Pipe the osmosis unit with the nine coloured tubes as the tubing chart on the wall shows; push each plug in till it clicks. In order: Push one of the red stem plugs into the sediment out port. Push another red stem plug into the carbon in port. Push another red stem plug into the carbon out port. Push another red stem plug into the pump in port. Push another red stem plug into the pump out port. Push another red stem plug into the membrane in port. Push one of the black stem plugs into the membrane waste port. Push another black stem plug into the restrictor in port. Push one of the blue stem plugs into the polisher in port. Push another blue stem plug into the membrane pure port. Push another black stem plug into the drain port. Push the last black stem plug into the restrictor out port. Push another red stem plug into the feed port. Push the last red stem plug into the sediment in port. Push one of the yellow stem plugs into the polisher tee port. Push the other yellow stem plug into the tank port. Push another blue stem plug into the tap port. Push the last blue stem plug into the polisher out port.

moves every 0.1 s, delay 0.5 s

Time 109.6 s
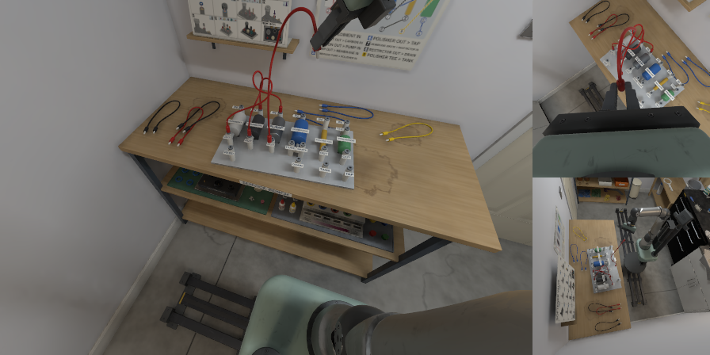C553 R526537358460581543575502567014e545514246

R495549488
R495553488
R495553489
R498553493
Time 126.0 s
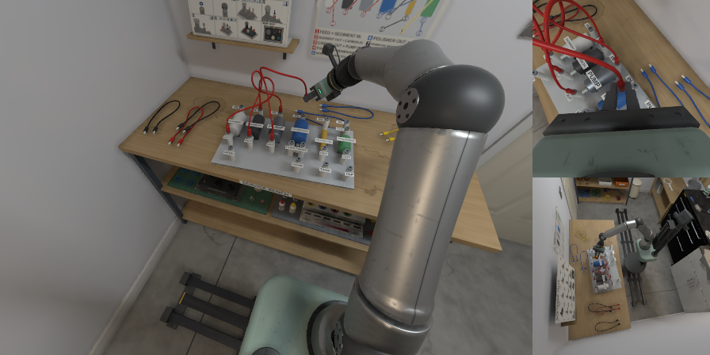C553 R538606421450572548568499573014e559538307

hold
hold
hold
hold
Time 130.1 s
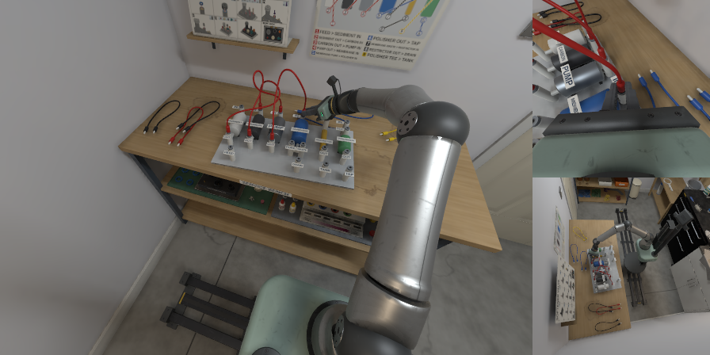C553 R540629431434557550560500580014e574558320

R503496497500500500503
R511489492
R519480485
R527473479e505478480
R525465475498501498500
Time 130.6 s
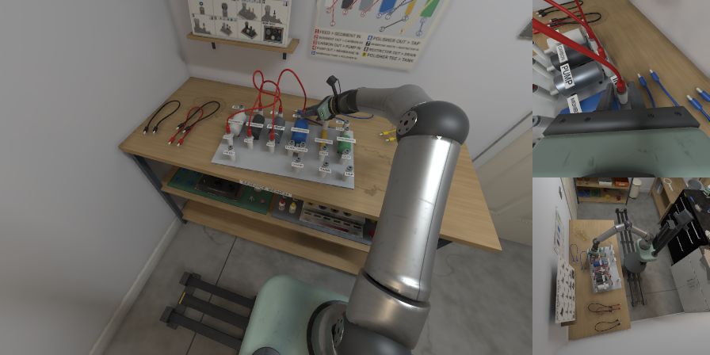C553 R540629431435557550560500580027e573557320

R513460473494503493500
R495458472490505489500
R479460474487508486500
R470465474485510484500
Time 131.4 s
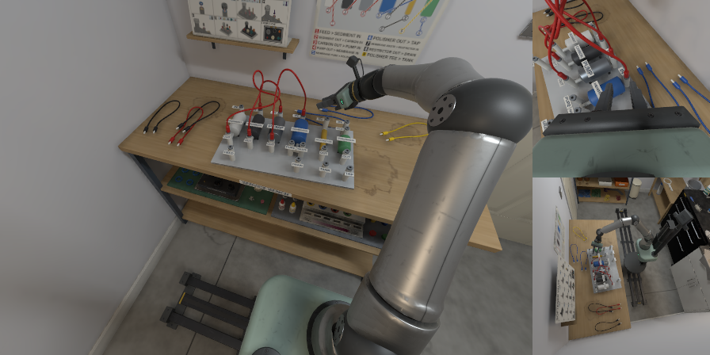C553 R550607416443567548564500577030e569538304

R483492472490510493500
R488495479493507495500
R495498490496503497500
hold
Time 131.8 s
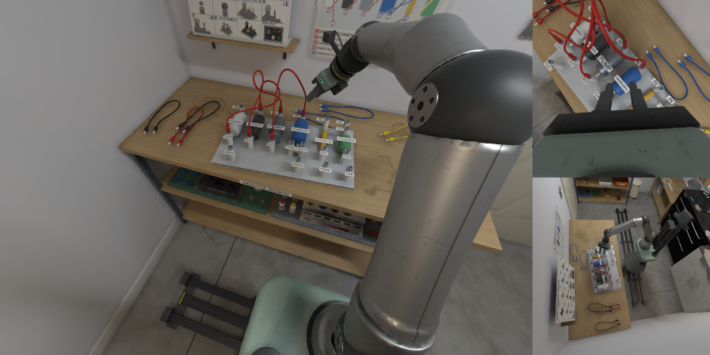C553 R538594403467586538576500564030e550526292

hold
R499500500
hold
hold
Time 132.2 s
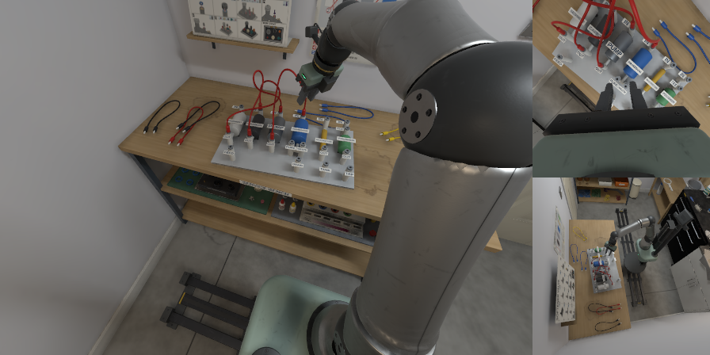C553 R530590391482594530585500553030e543522284

R499500500
hold
R499501500
hold
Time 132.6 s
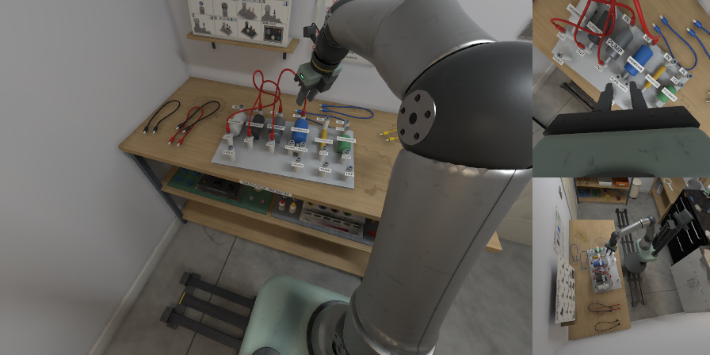C553 R530589390483594528585500552030e543522284

hold
hold
B500503500
B500510500
R499500500 B500518500
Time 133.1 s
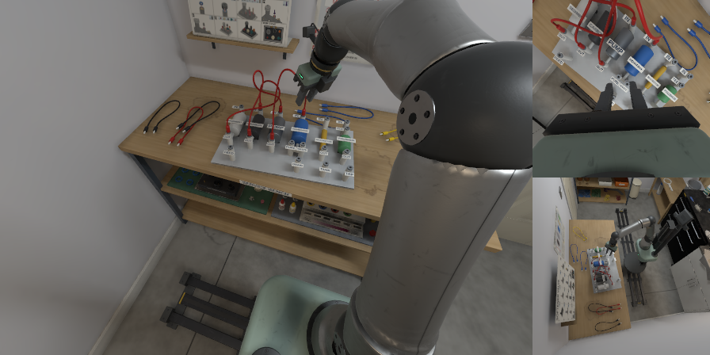C553 R530590390483594528585500552030e542522284

B500526500
B500534500
B499541500
B499547500
B500553500
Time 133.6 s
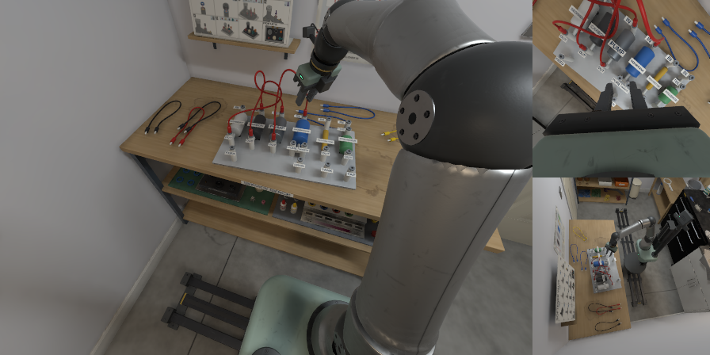C553 R530590390483594528585500552030e543522284

B500558499
B499562499
B499565500
B500567500
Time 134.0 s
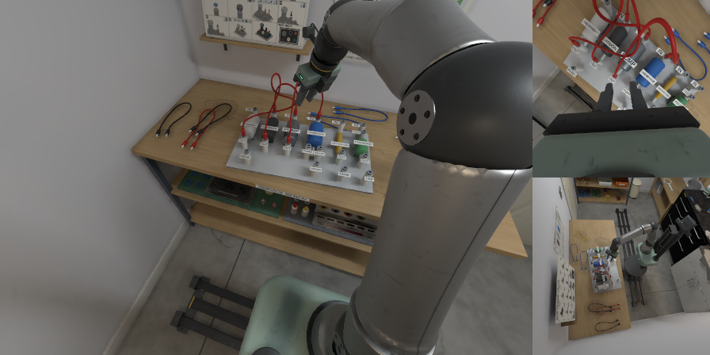C553 R530590390483594528585500552030e545522283

B499569500
B499570500
B500570500
B499568500
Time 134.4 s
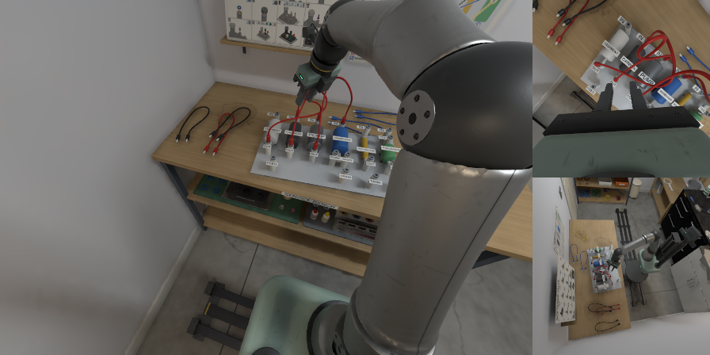C553 R530590390483594528585500552030e546522283

B499565500
B500562499
B499557499
B499553500
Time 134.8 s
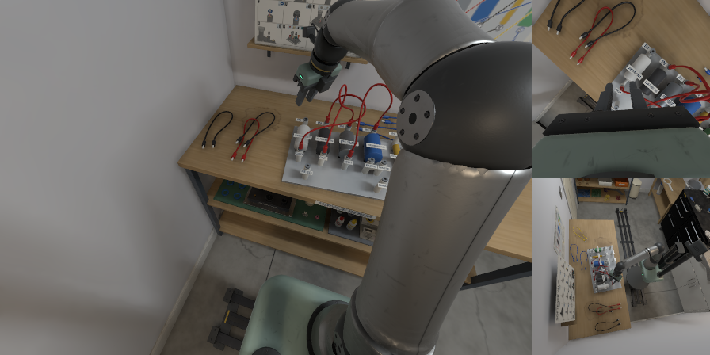C553 R530589390483594528585500552030e546522283

B500547500
B499541500
B499534500
B500526500
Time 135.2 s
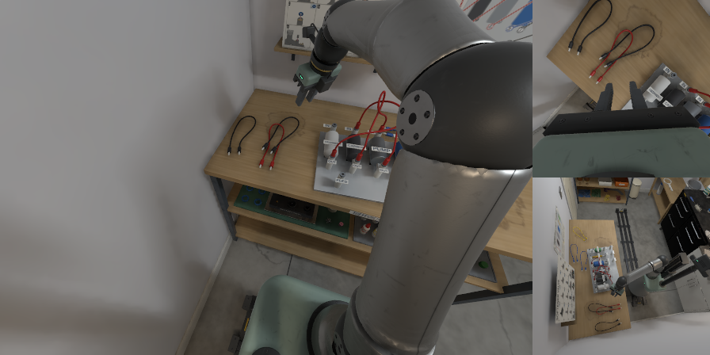C554 R530590390483594528585500552030e546522283

B500518500
B500511500
hold
hold
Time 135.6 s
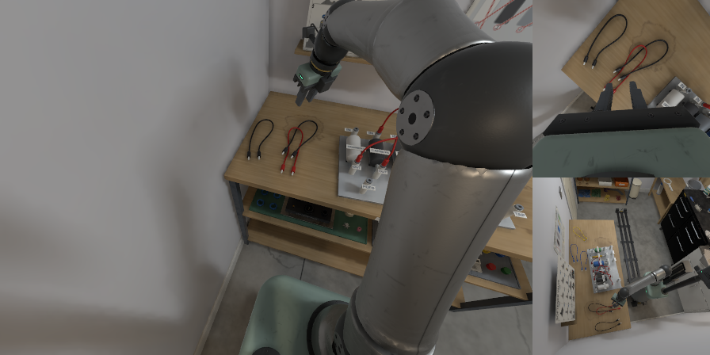C553 R530589390483594528585500552030e544522284

hold
hold
hold
hold
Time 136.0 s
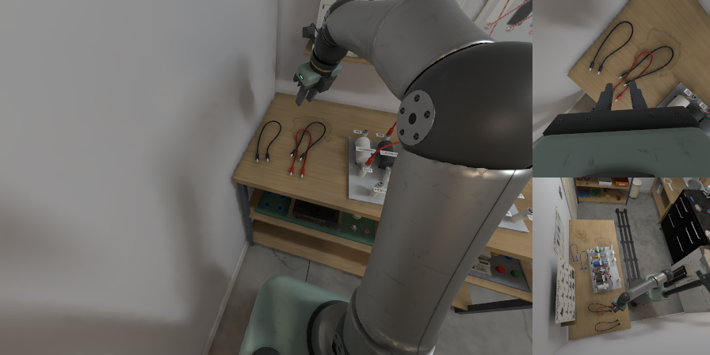C553 R530590390483594528585500552030e543522284

R496511496497504498500
R491523492493508496500
R483533494489511495500
R479537498486514494500
R474540503482515493500
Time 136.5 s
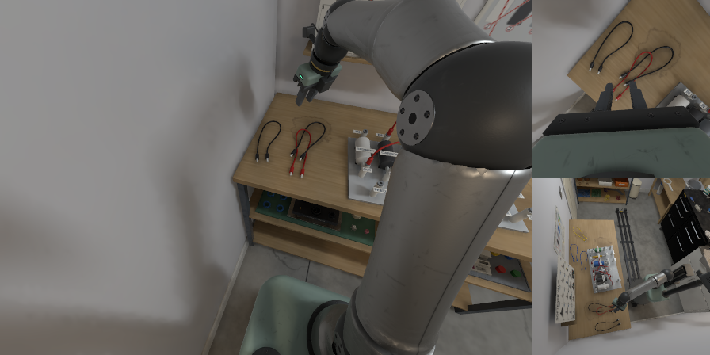C553 R530590390483594528585500552030e542522284

R472540507480515493500
R471540511479514494500
R471539512480513496500
R474539510482512497500
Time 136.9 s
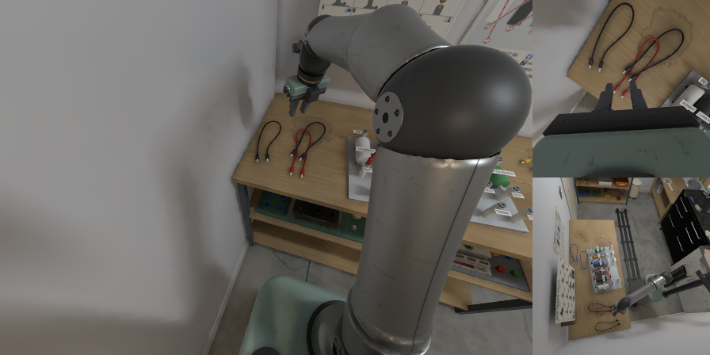C553 R524600388492598518591501540030e539524288

R479536506485510498500
R484532502489507499500
R489528500492505500500
R494523497495503500500
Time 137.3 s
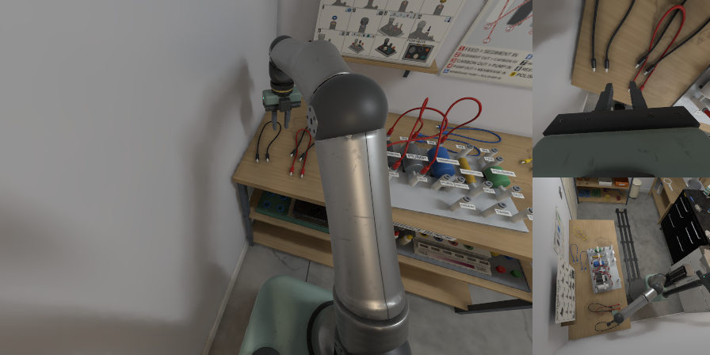C553 R512618391502599488598500519030e528540308

R498518497
R499508497
hold
R500500500
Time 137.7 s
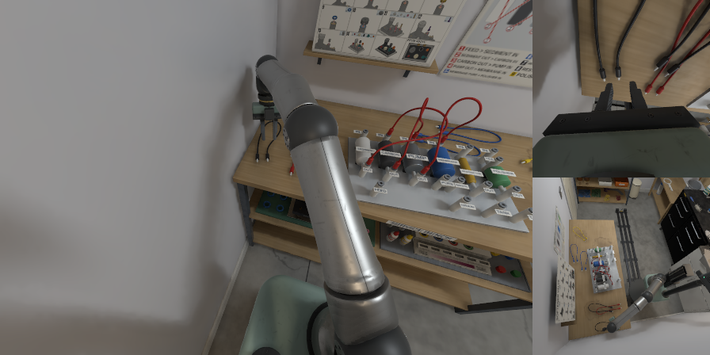C553 R504633393502595468600500505030e522562324

hold
hold
hold
hold
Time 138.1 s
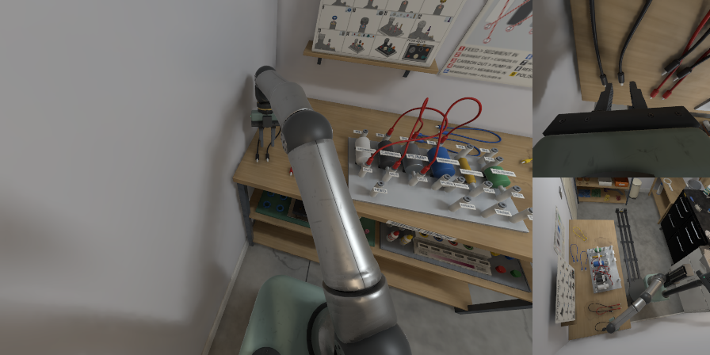C553 R502639392502594465600500504030e521567327

R501499500
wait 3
R500508497499501500500
R500516494498502500500
R500519493
R501519493
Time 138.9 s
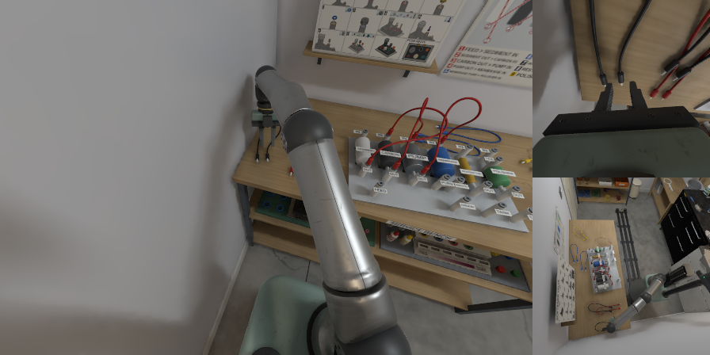C553 R503639393502594465600500504030e521566327

R500516494
R500511496
R500505498
hold
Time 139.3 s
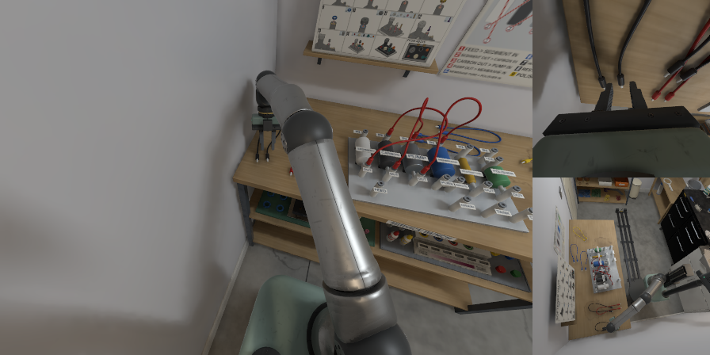C553 R503643391501593463600500502030e521567327

R500500500
R500500500500500501470
hold
hold
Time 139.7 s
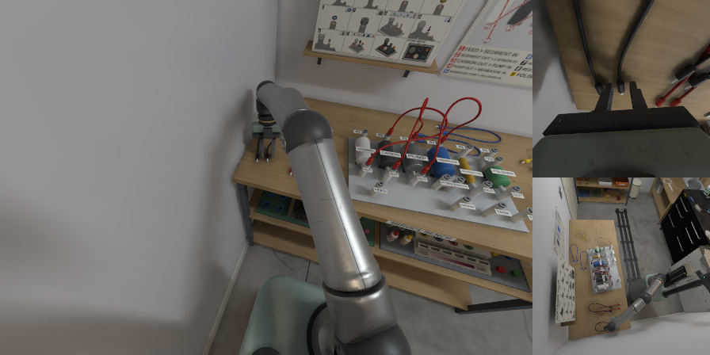C553 R503649389501593463600500502030e521566326

hold
hold
hold
R500487502
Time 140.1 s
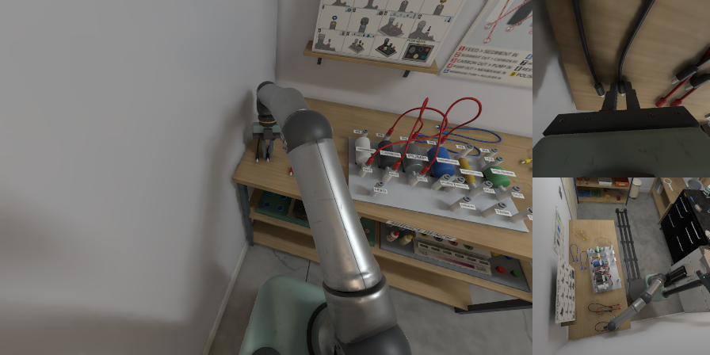C553 R503650388500593463600501502014e521566326

R500472503
R503458504502498500500
R508452504504495500500
R518449505509488500500
R526451505513482501500
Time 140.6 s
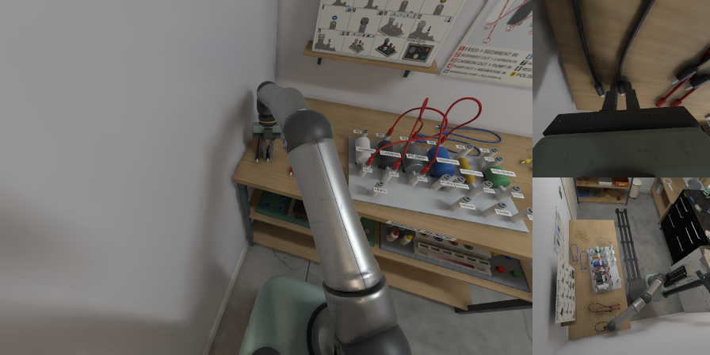C553 R503649388500593463600501502013e521566326

R531454504516479503500e514455468
R532457504516479505500
R530457500516479506500
R528456494517479507500
